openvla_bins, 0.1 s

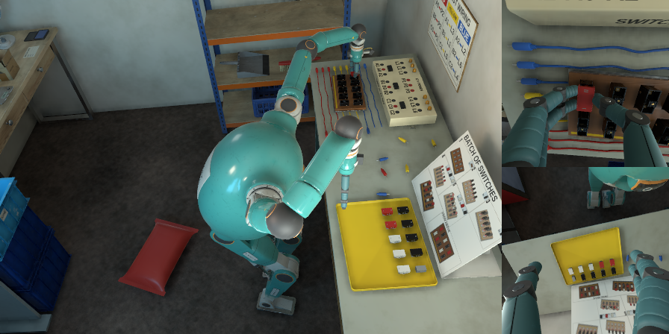R 287 54 1307, 12 66 74, 17 -75 64, 126, tips 0 -75 146, 12 74 147, -12 74 147. L 515 -468 2122, 12 63 77, -3 78 -63, 17, tips 0 17 145, 12 -16 146, -12 -17 145. Base. Camera 2188, -12 -66 -74

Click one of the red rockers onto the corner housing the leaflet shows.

128 128 128 128 128 128 255 128 128 128 128 128 128 128 128 128 128 130 130 128 128 128 4 128 128 128 128 128 128 128 128 128 128 128 128
